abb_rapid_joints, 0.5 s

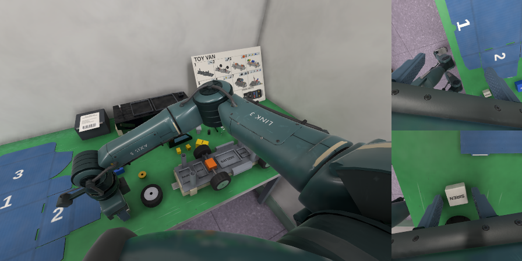R joints 84 -2 -107 88 -95 73 -11, 370 86 23, 0 0 -100, 98 22 0, 54. L joints 90 93 -79 130 -83 99 -82, 299 377 198, -1 1 -100, 87 -49 -1, 110. Torso joints 383. Base. Head -25 43. Camera 105 -35 516, 67 -31 -68, -42 -91 0
T_ROB_R: MoveAbsJ [84.2,-1.8,-107.0,87.8,-95.4,73.2,-11.2], vmax, fine, tool0;
T_ROB_R: g_MoveTo 53.6;
T_ROB_L: MoveAbsJ [89.6,93.3,-79.1,130.0,-83.2,98.6,-82.4], vmax, fine, tool0;
T_ROB_L: g_MoveTo 110.0;
Set_torso [382.5];
Set_base [0.0,0.0,0.0];
Set_head [-25.0,42.8];

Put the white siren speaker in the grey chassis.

T_ROB_R: g_MoveTo 0.0;
